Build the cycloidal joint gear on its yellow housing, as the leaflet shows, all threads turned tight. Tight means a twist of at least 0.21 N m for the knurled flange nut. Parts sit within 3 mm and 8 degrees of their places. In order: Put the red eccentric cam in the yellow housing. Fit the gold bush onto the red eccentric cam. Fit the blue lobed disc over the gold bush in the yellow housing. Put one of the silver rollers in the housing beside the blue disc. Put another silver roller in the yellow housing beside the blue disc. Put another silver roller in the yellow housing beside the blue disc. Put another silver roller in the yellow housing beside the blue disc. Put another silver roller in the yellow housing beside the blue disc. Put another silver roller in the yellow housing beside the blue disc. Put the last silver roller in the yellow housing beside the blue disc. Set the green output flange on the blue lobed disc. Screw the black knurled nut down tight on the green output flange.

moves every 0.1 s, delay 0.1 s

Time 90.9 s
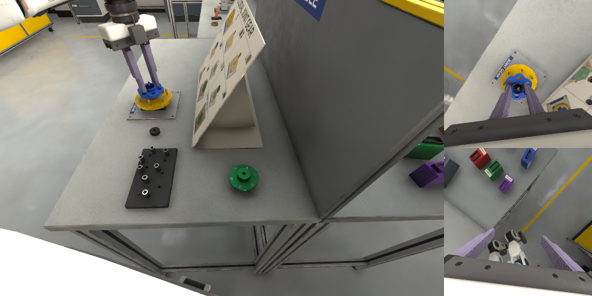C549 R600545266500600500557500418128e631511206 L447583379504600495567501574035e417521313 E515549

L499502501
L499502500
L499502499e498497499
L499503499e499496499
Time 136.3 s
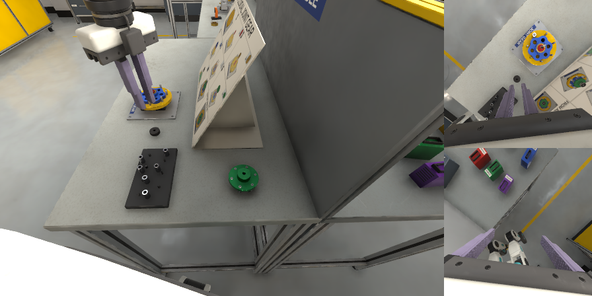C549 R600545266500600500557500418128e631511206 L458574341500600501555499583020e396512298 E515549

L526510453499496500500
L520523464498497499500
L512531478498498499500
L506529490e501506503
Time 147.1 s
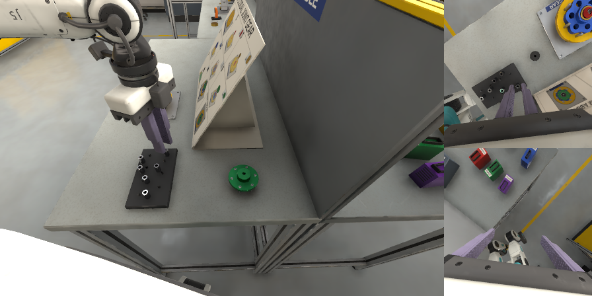C549 R600545265500600500557500418128e631511206 L467590325500600500535500594020e397516300 E515549

L500510500
hold
hold
hold
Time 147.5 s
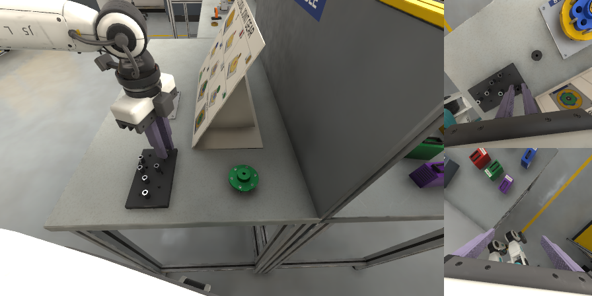C549 R600545266500600500557500418128e631511206 L467594325500600500535500594020e397517301 E515549

hold
hold
L500500500500500500480
hold
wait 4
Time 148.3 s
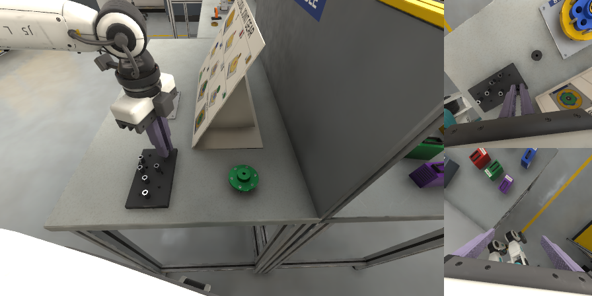C549 R600545265500600500557500418128e631511206 L467594325500600500535500594011e397517301 E515549

L500494500
L500483500e499491496
L499472506e501488496
L498465516e502488497
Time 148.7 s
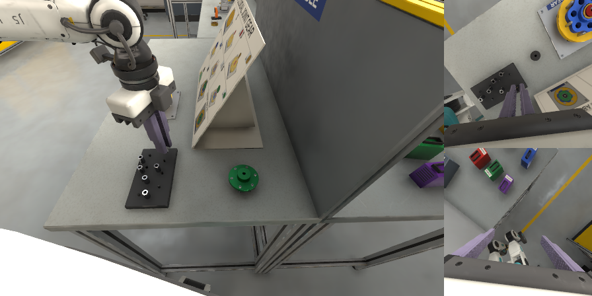C549 R600545266500600500557500418128e631511206 L467587326500600500535500594011e397514300 E515549

L495470532e507491502
L492483548e512496507
L490493557e517500512
L490496561e521501514
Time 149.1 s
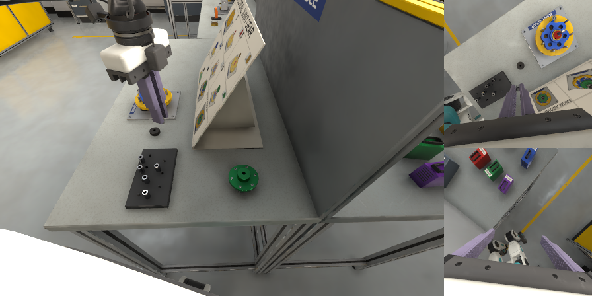C549 R600545265500600500557500418128e631511206 L464578344500600499535501594011e402512302 E515549

L490496561
L489497561
L490499559
L491501553
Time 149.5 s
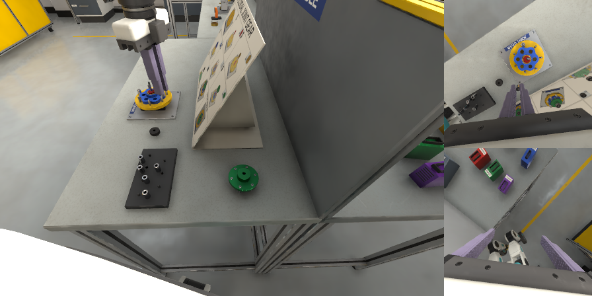C549 R600545265500600500557500418128e631511206 L460576370500600498535501594011e416514310 E515549

L493504544
L496513527
L498519511
L499513503
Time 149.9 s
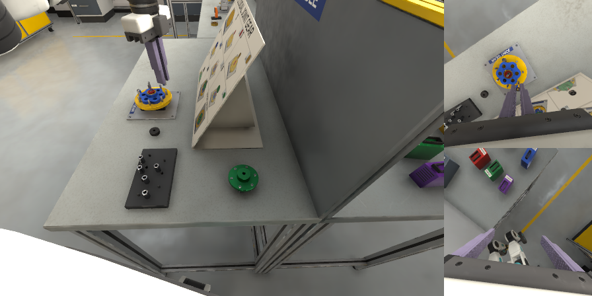C549 R600545265500600500557500418128e631511206 L458580382500600499535501594011e426517315 E515549

hold
L500501500
hold
hold
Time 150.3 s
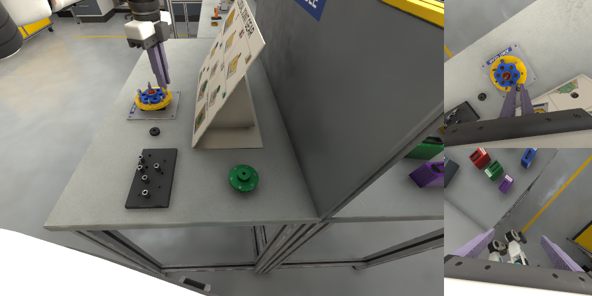C549 R600545265500600500557500418128e631511206 L457582383500600500535500594011e425519315 E515549

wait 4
L501502500
L501504500
L500505500
L500505500
